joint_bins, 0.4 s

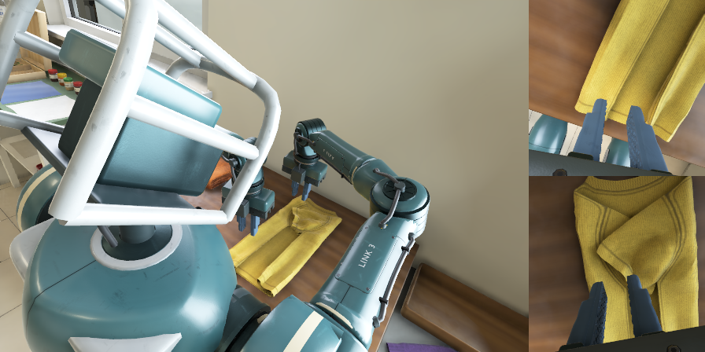R joints 107 3 -102 67 -77 82 -121, 537 29 109, 14 1 -99, 6 -100 0, 22. L joints 98 28 -83 125 -83 93 -71, 326 48 108, 9 -5 -99, 20 -98 6, 22. Torso joints 267. Base. Camera -99 -248 614, 70 45 -56, 60 -79 12

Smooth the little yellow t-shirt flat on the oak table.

137 150 120 144 138 126 205 58 135 144 125 118 134 127 184 58 124 128 128 128
